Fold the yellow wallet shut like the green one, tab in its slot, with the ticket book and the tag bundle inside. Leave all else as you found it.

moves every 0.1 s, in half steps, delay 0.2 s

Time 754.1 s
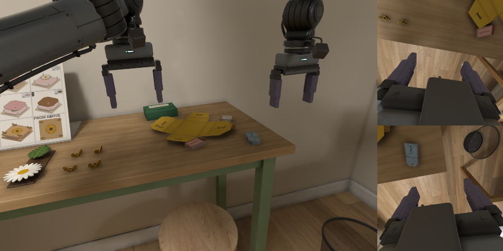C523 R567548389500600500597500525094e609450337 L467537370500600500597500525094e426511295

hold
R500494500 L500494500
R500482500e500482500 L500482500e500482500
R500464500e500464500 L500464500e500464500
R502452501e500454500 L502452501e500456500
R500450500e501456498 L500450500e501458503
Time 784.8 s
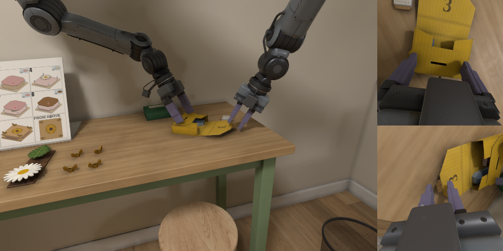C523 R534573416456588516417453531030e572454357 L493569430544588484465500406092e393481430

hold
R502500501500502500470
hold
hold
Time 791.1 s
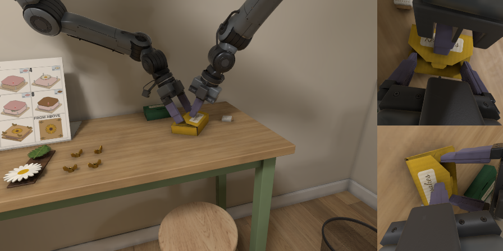C523 R499567429456588517418453531000e564459369 L493569431544588484465500406092e393481430

hold
hold
hold
hold
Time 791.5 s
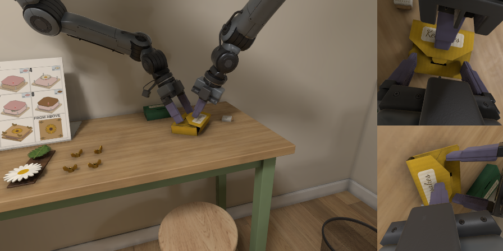C523 R501568428456588517418453531000e564459368 L493569431544588484465500406092e393481430

hold
R502502496
hold
R499502497
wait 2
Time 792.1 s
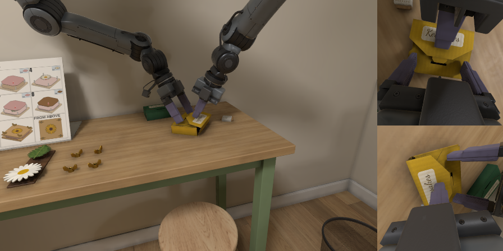C523 R502568428456588517418453531000e564459368 L493569431544588484465500406092e393481430

hold
R499502497
R499504497
R498504499
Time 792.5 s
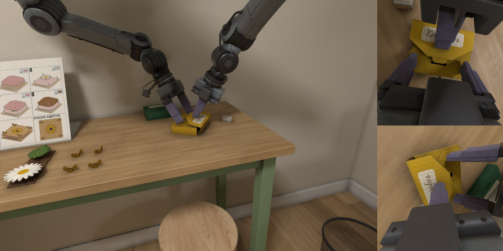C523 R502568428456588517418453531000e564459368 L493569431544588484465500406092e393481430

R496504500
R493502501
R493500501
R492500503
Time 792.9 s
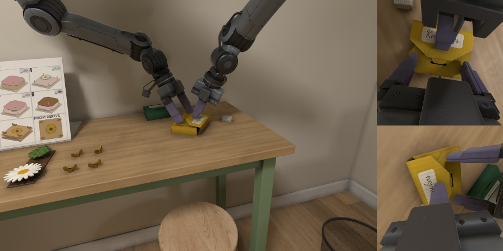C523 R501569428456588517418453531000e564459368 L493569431544588484465500406092e393481430

R490502502
R490502502
R492502503
R493504501
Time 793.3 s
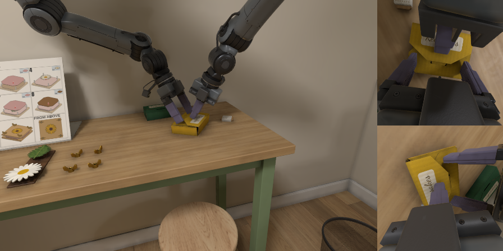C523 R499569429456588517417453531000e563460369 L493569431544588484465500406092e393481430

R495506502
hold
hold
R506488496 L490490502
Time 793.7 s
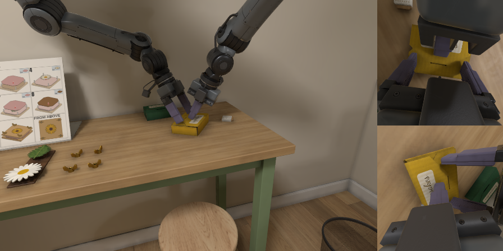C523 R498570429456588516417453531000e562460370 L493569431544588484465500406092e393481430

R517472493500500500540 L480474504e473490514
R529452490500500500540 L470454512e458484522
R539438488500500500540 L461440516
R548434483500500500540 L453434519
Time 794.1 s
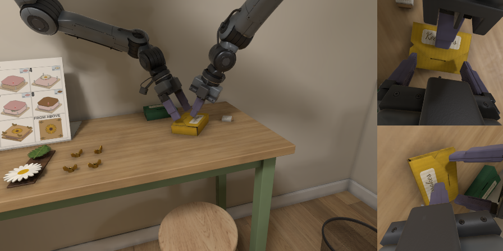C523 R500565428456588516417453531000e564459368 L490565431544588484465500406092e390480431

R549436482500500500540 L449436517
R544448483500500500540 L455448516
R535462488499500502529 L465462512
R520480492 L481478506
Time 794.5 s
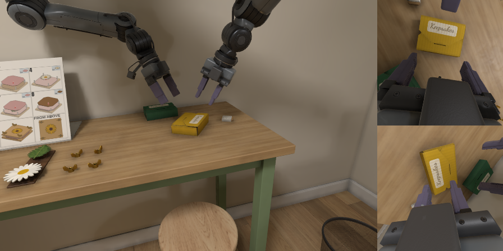C523 R511551424456588517417453531048e573449361 L480551435544588484466500406092e378476436

hold
hold
hold
hold
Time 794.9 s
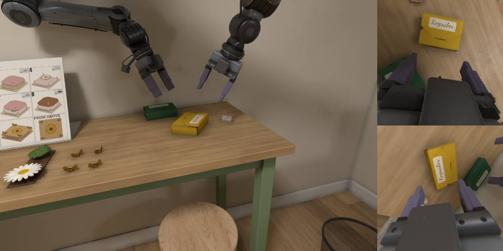C523 R514547423456588517418453531070e576445357 L476547436544588484465500406092e373474437

hold
hold
hold
hold
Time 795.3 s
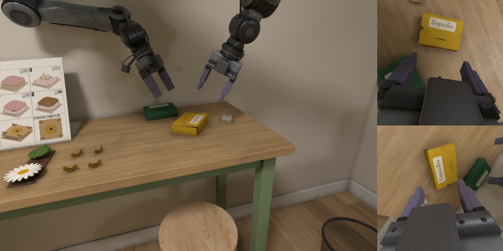C523 R514547423456588516418453531070e576445357 L476547436544588484465500406092e373474437

hold
hold
hold
hold
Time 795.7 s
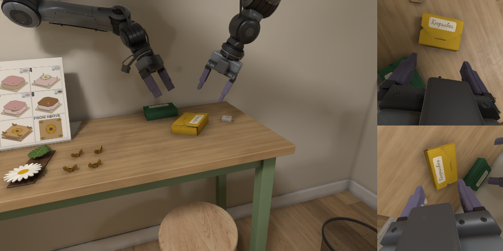C523 R514548423456588516418453531070e576445357 L476548436544588484465500406092e373474437

done
